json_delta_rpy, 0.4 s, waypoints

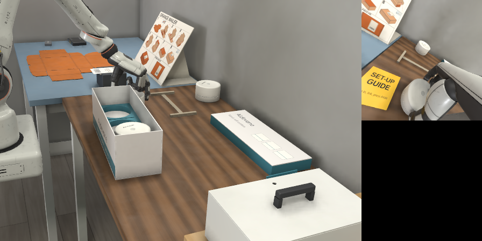R 564 301 57, 0 0 -100, 98 -19 0, 67, tips 22 6 177, 22 126 178, 9 61 97, -14 57 87, -30 57 78. Base. Camera 119 -1203 655, 37 84 -41, 92 -38 5

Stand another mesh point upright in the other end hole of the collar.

{"arm": {"position": {"x": -0.4, "y": 0.4, "z": 5.8}, "grip": 0.38, "thumb": {"thumb_x": 0.8, "thumb_y": 23.7, "thumb_z": -0.5}, "index": {"index_x": 1.5, "index_y": -24.1, "index_z": -0.5}, "middle": {"middle_x": 0.0, "middle_y": -0.1, "middle_z": -5.0}, "ring": {"ring_x": -0.4, "ring_y": 1.1, "ring_z": -5.1}, "little": {"little_x": -0.2, "little_y": 1.7, "little_z": -5.0}}, "base": {"forward": -0.1, "left": 0.0, "turn_left": 0.0}}
